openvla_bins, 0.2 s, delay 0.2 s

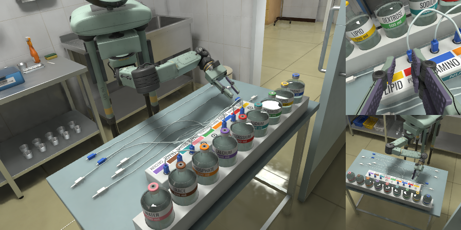R 263 -100 1111, 55 73 -39, -83 53 -18, 26. Base. Camera 666, -12 -84 -53

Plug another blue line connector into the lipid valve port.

130 115 135 155 135 135 55 128 128 128
